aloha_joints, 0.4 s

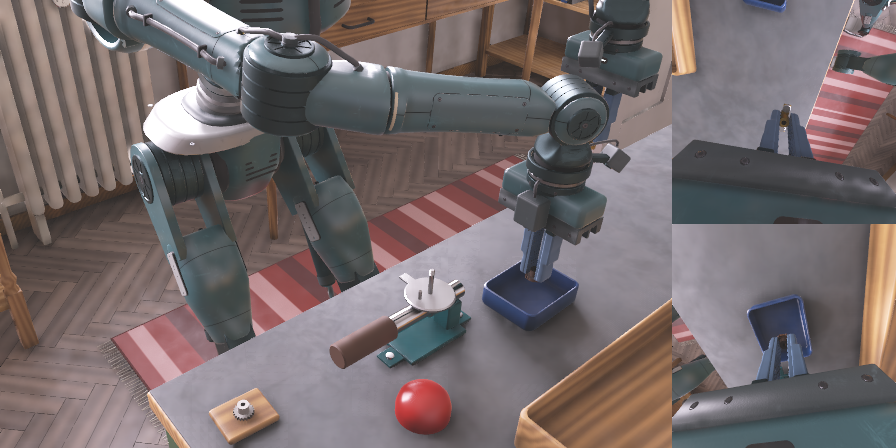R joints 81 -6 -93 54 -96 84 -30, 519 68 59, 0 -1 -100, 100 0 0, 11. L joints 109 55 -112 107 -82 81 -40, 442 261 153, 0 0 -100, -100 0 0, 13. Torso joints 356. Base. Camera 896 -541 586, -65 51 -57, 62 79 0
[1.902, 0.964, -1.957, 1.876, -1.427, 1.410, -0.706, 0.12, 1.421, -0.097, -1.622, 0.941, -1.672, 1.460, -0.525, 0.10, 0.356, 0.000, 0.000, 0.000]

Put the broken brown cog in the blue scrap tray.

[1.902, 0.964, -1.957, 1.875, -1.426, 1.410, -0.707, 0.00, 1.407, -0.102, -1.628, 0.927, -1.678, 1.446, -0.533, 0.00, 0.356, 0.000, 0.000, 0.000]
